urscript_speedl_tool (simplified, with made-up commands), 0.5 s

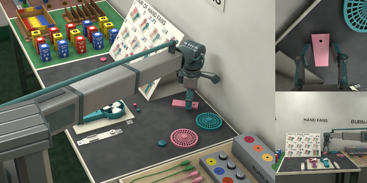R 191 1064 1437, 0 100 0, -20 0 -98, 48. Camera 1084, -1 58 82, 100 1 0

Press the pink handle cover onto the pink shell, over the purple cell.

speedl(in_tool([0.000, 0.000, 0.004, 0.00, 0.00, 0.00]), a=5)
rq_move(188)
